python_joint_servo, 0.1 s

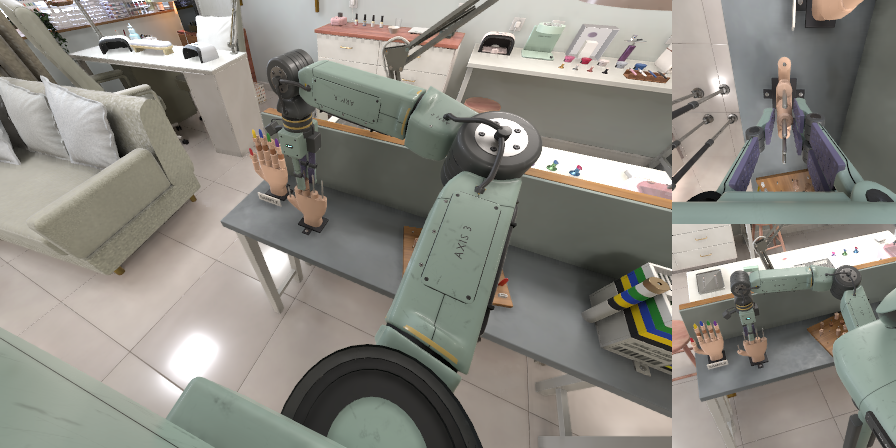R joints 16 109 -85 93 -71 94 -7, 671 283 165, 0 0 -100, 100 -8 0, 23. Torso joints 619. Base. Camera 228 28 566, 62 23 -75, 35 -93 0
arm.servo_j([0.282, 1.897, -1.486, 1.615, -1.243, 1.634, -0.130])
arm.gripper.move(0.023)
torso.move(0.619)
base.move(0.000, 0.000, 0.000)

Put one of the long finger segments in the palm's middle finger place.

arm.servo_j([0.282, 1.896, -1.487, 1.615, -1.243, 1.634, -0.131])
arm.gripper.move(0.028)
